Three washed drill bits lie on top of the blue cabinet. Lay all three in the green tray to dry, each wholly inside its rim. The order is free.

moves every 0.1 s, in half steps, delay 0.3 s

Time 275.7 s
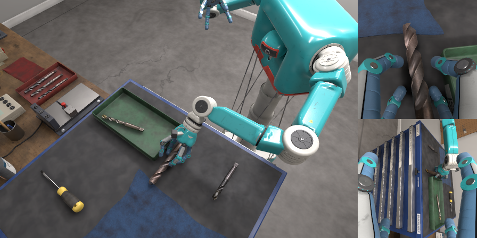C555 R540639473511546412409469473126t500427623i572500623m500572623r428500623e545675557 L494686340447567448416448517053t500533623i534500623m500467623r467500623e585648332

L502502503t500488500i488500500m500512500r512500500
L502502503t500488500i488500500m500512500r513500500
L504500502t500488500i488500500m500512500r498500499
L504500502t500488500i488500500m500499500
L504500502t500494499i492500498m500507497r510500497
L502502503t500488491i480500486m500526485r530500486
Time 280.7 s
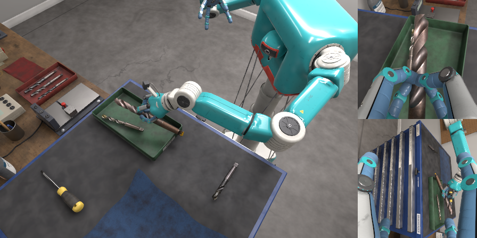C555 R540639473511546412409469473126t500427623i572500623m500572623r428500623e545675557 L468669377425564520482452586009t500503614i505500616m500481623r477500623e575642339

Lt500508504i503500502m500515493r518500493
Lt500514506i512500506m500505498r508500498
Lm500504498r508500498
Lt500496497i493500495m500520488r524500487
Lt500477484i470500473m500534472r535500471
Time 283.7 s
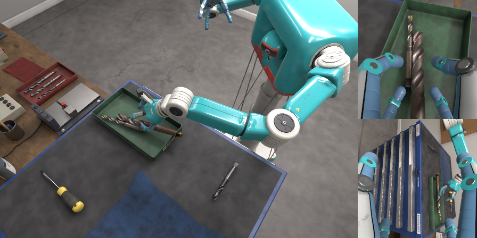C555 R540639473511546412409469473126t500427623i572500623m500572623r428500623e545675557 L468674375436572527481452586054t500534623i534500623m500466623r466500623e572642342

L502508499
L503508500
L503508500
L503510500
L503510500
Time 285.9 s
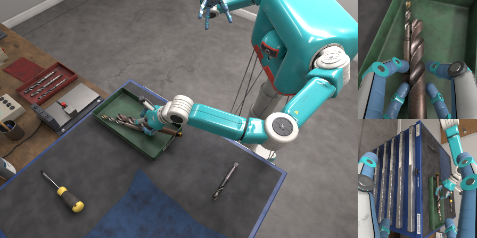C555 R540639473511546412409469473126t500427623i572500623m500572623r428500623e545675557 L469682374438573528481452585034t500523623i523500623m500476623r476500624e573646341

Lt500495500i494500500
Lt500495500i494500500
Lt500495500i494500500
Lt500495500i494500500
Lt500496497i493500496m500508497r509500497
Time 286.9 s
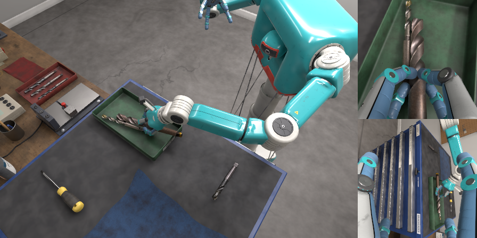C555 R540639473511546412409469473126t500427623i572500623m500572623r428500623e545675557 L469682374438573528481452585016t500507621i509500622m500478622r477500623e573646341

Lt500474474i462500454m500544455r547500450
Li462500455
L504494499500500503500t500475475r546500451
L506486498501500504500i463500456
L506474498503500508500i462500452m499545455
L504462502505502514500i462500453m499545455
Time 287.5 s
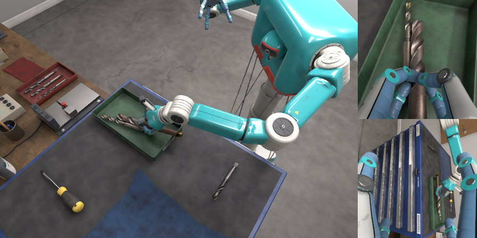C555 R540639473511546412409469473126t500427623i572500623m500572623r428500623e545675557 L469682374437572528482451585011t500503617i506500620m500479622r479500623e573646341

L501460512503504515500m499545455
L497464520500508514500m499545455r546500452
L492478527496512515500m499545455
L488490531495512513500m499545455
L488498531494512512500m499545455
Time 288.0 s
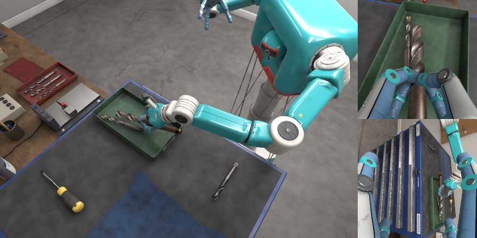C555 R540639473511546412409469473126t500427623i572500623m500572623r428500623e545675557 L469677375431565531488448584010t500503617i506500619m500479622r479500623e576646339

L488496528493512510500m499545455
L491496526494510509500m499545455
L494494519496508508500m499545455
L496494515496506505500m499545455
L498494511496504505500m499545455
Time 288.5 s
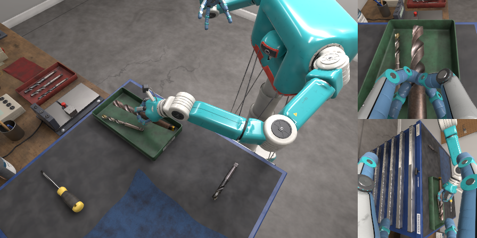C555 R539639473511546412409469473126t500427623i572500623m500572623r428500623e545675557 L464676383428559536504452587010t500503617i506500619m500479622r479500623e573649342

L501492509m499545455
Lm499545455
Lm499545455
Lm499545455
Lm499545455r546501451
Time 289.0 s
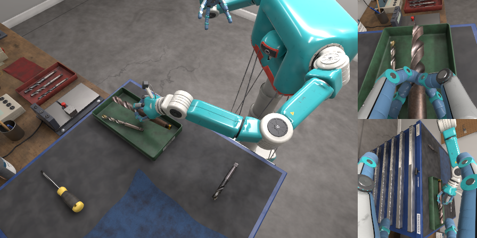C555 R539639473511546412409469473126t500427623i572500623m500572623r428500623e545675557 L463676386427557537509454588010t500503617i506500619m500479622r479500623e571650344

Lm499545455
Lm499545455
L506492501m499545455r546501451
Lm499545455r546501451
Lm499545455r546501451
Lm499545455r546501451
Lm499545455r546501451
L504496499m499545455r546501451
L504500499501502502500m499545455r546501451
L503504500501504502500m499545455r546501451
L503504500500504503500m499545455r546501451
L504502502501504504500m499545455r546501451
L504502499502504503500m499545455r546501451
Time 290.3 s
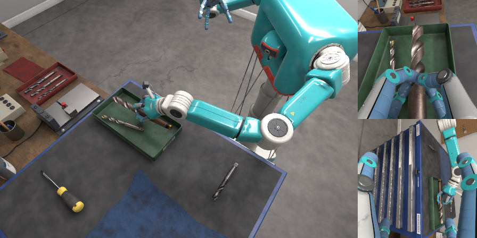C555 R540639473511546412409469473126t500427623i572500623m500572623r428500623e545675557 L463677386427557538510454588010t500503617i506500619m500479622r479500623e572650344

L504504499m498545455r546501451
L504506499m498545455r546501451
L504504502m498545455r546501451
L503504500m498545455r546501451
L503502500m498545456r546501451
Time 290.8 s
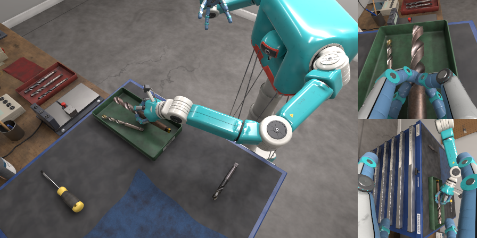C555 R540639473511546412409469473126t500427623i572500623m500572623r428500623e545675557 L463680386427555541514453587010t500503617i506500619m500479622r479500623e572653344

L506504501m498545456r546501451
L506504501m498545456r546501451
L503504500m498545456r546501451
L503504500m498545456r546501451
L506506501m498545456r546501451
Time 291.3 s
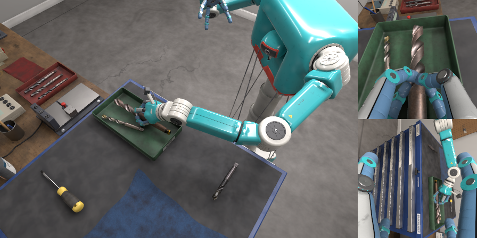C555 R539639473511546412409469473126t500427623i572500623m500572623r428500623e545675557 L463683387427555541514453587010t500503617i506500619m500479622r479500623e572654344

L506506501m498545456r546501451
L503504500m498545456r546501451
L503508500m498545455r546501450
L503494500m498545455r546501450
Lm498545455r546501450
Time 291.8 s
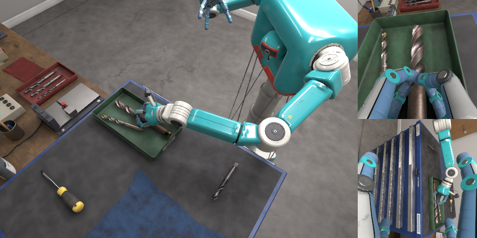C555 R540639473511546412409469473126t500427623i572500623m500572623r428500623e545675557 L463686387427554541514453587010t500503617i506500619m500479622r479500623e572656345

Lm498545456r546501451
Lm498545456r546501451
Lm498545456r546501451
Lm498545456r546501451
L503496500t500481483i468500468m498539470r540502466
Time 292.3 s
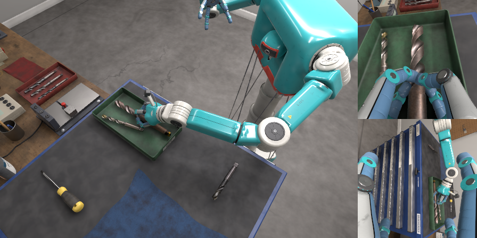C555 R540639473511546412409469473126t500427623i572500623m500572623r428500623e545675557 L463686387427555541514453587010t500503617i506500619m500479622r479500623e572656345

Lt500493495i486500491m499516493r517501492
L503494500t500501500i501500500m500499500r499500500
L503492500t500502500i502500500m500498500r498500500
L503492500t500503500i502500499m500498499r497500500
L503492500t500504500i502500499m500498499r497500499
Lt500518504i516500502m500489500r488500500
Lt500523505i521500503m500484500r487500500
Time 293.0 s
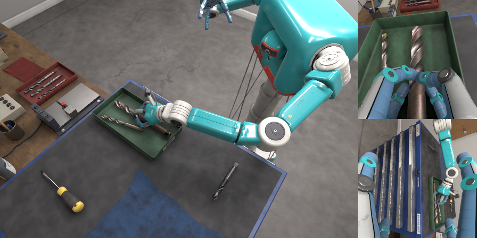C555 R540639473511546412409469473126t500427623i572500623m500572623r428500623e545675557 L463685387427555541514453587017t500505618i509500621m500475623r476500623e572655345

Lt500520503m500489500r492500500
Lt500511502i511500501m500497500
Lm500503500
L504496499t500499501i499500500r502500501
L504480499i498500500m500505500r503500501
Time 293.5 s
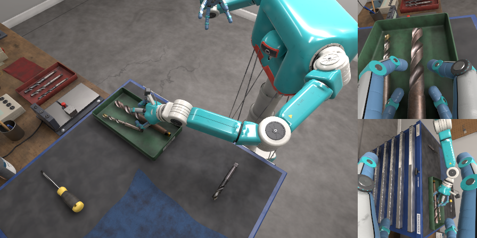C555 R540639473511546412409469473126t500427623i572500623m500572623r428500623e545675557 L463684387427554541514453587054t500529622i528500623m500461623r467500623e572655345

L504460499m500505500
L511438495501496502500
L521430485502490499500m500502500
L541448471503480498500m500503500
L559472458505470497500
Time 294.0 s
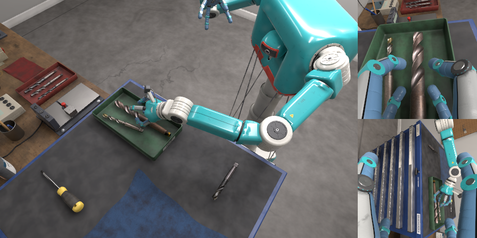C555 R540639473511546412409469473126t500427623i572500623m500572623r428500623e545675557 L464679386427555541514453587049t500529623i529500623m500467623r470500623e572653344

L567490450507466495500
L567496450507464495500
L566496451507464495500
L565496449505464494500
L565498449505466494500
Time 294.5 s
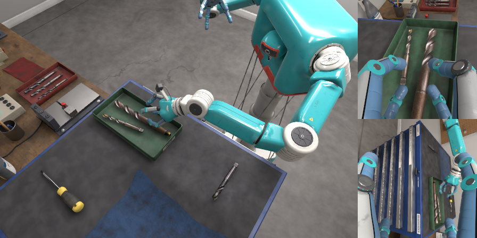C555 R540639473511546412409469473126t500427623i572500623m500572623r428500623e545675557 L477670375420556523491450586045t500529623i529500623m500470623r471500623e583645333

L565498449505464497500
L565498449505464497500
L565498449505464494500
L565498449505464494500
L565498449505464494500
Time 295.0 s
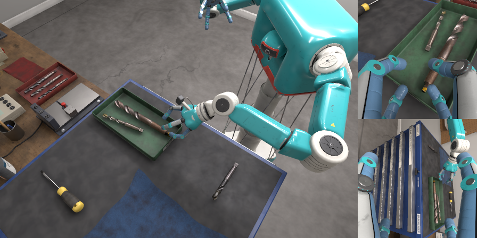C555 R540639473511546412409469473126t500427623i572500623m500572623r428500623e545675557 L494670360419558498460447575045t500529623i529500623m500471623r471500623e598643324

L565498449505464497500
L563498448505464497500
L563498448505464494500
L563498448505464494500
L563498448504464495500
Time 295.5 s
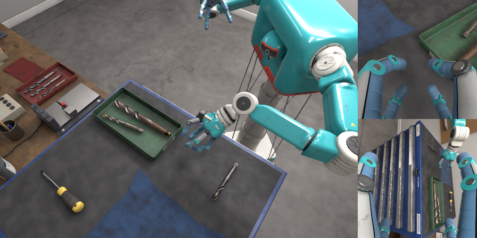C555 R540639473511546412409469473126t500427623i572500623m500572623r428500623e545675557 L512670345426562474435446554045t500529623i529500623m500471623r471500623e611637319

L562498449505466497500
L562496449507466495500
L560498450505466494500
L554506455504468495500
L543514457502472496500
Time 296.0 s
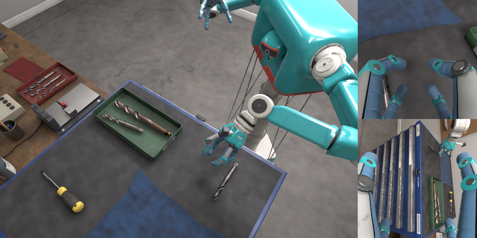C555 R540639473511546412409469473126t500427623i572500623m500572623r428500623e545675557 L529670330441567455419447527045t500529623i529500623m500471623r471500623e623629318

L527528466503482498500
L513540474502490499500
L503538483
L499530491500498500500
L498514497
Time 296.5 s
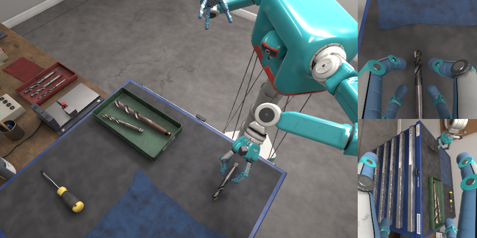C555 R540639473511546412409469473126t500427623i572500623m500572623r428500623e545675557 L541675319456571445414450505045t500529623i529500623m500471623r471500623e630622319

L500502500
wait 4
L500498500
L500500500
hold
L500498500
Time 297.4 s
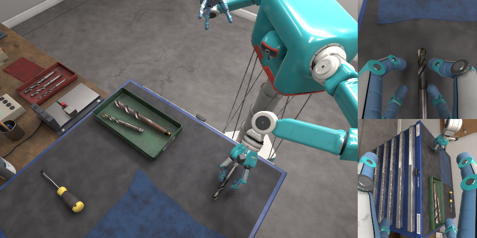C555 R540639473511546412409469473126t500427623i572500623m500572623r428500623e545675557 L541680317457571444413450504045t500529623i529500623m500471623r471500623e629626318

hold
hold
L501500504
L499504506
L497506507
L497506507
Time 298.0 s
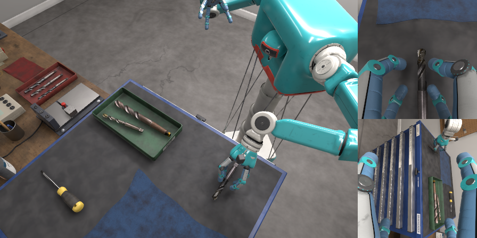C555 R540639473511546412409469473126t500427623i572500623m500572623r428500623e545675557 L540681317457571444413450504045t500529623i529500623m500471623r471500623e628626318

L499506508
L499506506
L501508502
L503510500
L503508500
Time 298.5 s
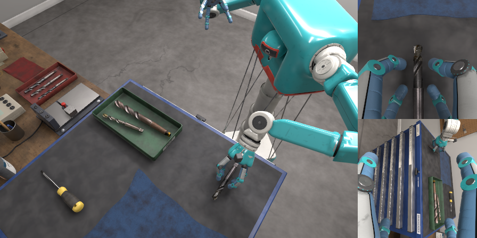C555 R540639473511546412409469473126t500427623i572500623m500572623r428500623e545675557 L539683319457571444414450504045t500529623i529500623m500471623r471500623e627629318

L502508499
L500508500
L501508502
L503510500
L502498499
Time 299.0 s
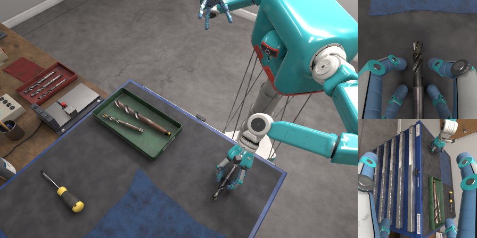C555 R540639473511546412409469473126t500427623i572500623m500572623r428500623e545675557 L539686319457571444413450504045t500529623i529500623m500471623r471500623e626631318

L502496499m500498501
hold
hold
hold
hold
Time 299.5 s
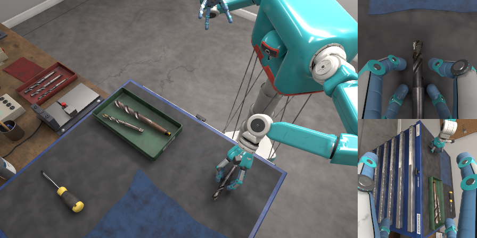C555 R540639473511546412409469473126t500427623i572500623m500572623r428500623e545675557 L539687319457571444413450503044t500529623i529500623m500472623r471500623e626631317

L501498502t500495500i496500500m500503500r505500500
L502500503t500494500i495500500m500504500r506500500
L505502504t500494500i495500500m500504500r506500500
Lt500494500i495500500m500505500r506500500
L504500502t500494500i495500500m500504500r506500500
L502502503t500494499i495500500m500504500r506500499
Lt500494499i495500500m500504500r501500499
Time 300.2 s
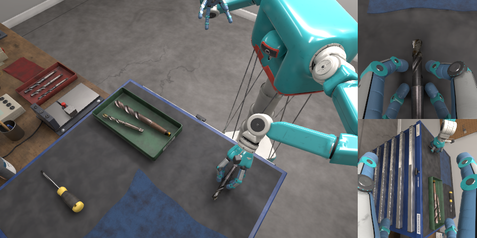C555 R540639473511546412409469473126t500427623i572500623m500572623r428500623e545675557 L539687319457571444413450504037t500524623i526500623m500474623r475500623e626631317

L503500500t500495500i495500500m500499501
Lt500496500i495500500m500498500r499500500
Lt500496500i495500500m500498500
L503500500t500495500i495500500
L504500502i495500500
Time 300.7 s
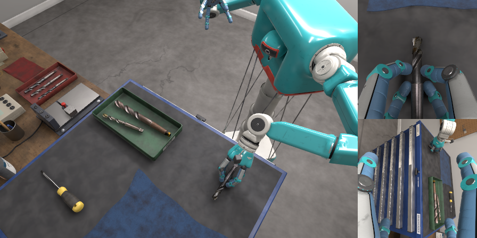C555 R540639473511546412409469473126t500427623i572500623m500572623r428500623e545675557 L540688320457571444413450504021t500514623i518500623m500480623r480500623e626632317

Lt500496500i494500500
L504502502t500495500i494500500
Li494500500
Lt500501500i494500499
Lt500491495i487500492m500510496r512500495
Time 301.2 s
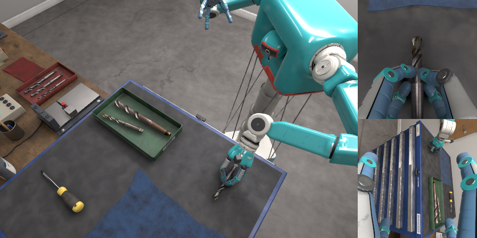C555 R540639473511546412409469473126t500427623i572500623m500572623r428500623e545675557 L540688320457570444414450504016t500508623i511500624m500480622r480500623e626632317

Lt500476481i468500471m500531480r533500478
Lt500466467i458500448m500543460r544500457
Lt500466464i458500441m500543455r545500451
Lt500468466i458500442
Lt500470468i459500443r543500453
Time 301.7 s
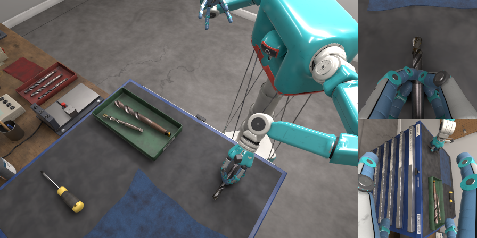C555 R540639473511546412409469473126t500427623i572500623m500572623r428500623e545675557 L540687320457570443414450504008t500504621i506500623m500483621r482500622e626632317

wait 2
L503498500
L503492500500500500500
L503482500498500501500
L501474502497500502500t500473474i461500453m500540463r540500461
L501478502497500502500t500478481i464500464m500535472r535500470
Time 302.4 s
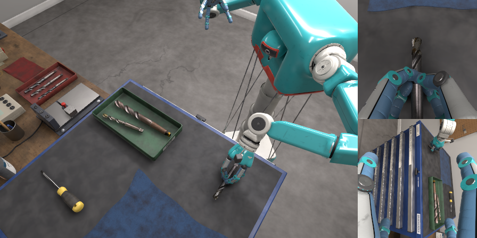C555 R540639473511546412409469473126t500427623i572500623m500572623r428500623e545675557 L540687320457570444414450504005t500501620i506500622m500483621r484500622e626631317

Li465500465m500535473r535500471
Lt500475477i462500458m500538467r538500465
Lt500473473i460500451m500541461r541500459
Lt500471468i459500443m500543454r543500452
Li459500444
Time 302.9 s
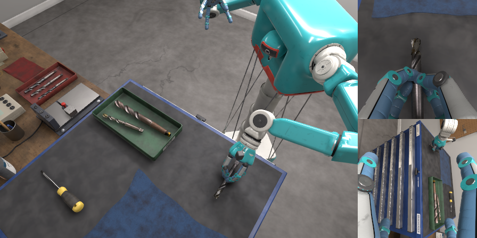C555 R540639473511546412409469473126t500427623i572500623m500572623r428500623e545675557 L540684320456569442414449505005t500501620i506500622m500483621r484500622e627630318

hold
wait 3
L501482502498500501500
L502466503497500502500
L501450504493502505500
L493442507495506506500
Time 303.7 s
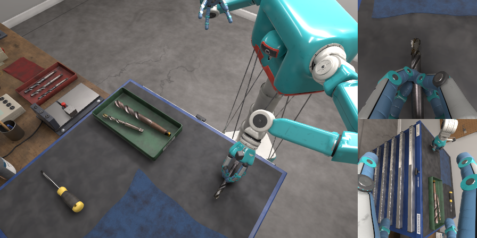C555 R540639473511546412409469473126t500427623i572500623m500572623r428500623e545675557 L540684320456569442414449505005t500501619i506500622m500483621r484500622e627630318

L474448519496516505500
L454462528498528504500
L441480534500532503500
L439490536501534502500t500471469
L439496536500536500500
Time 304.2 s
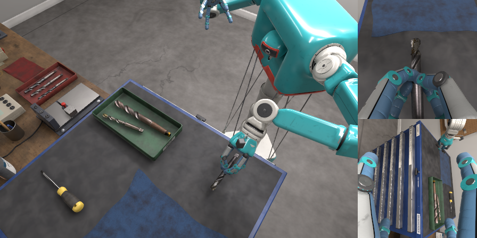C555 R540639473510546412409469473126t500427623i572500623m500572623r428500623e545675557 L536671323448564444417445515005t500501619i506500622m500483621r484500622e627626318

L438496534500534500500
L438496534501534502500
L440496533501534502500
L441496534501534502500
L439496536501534502500
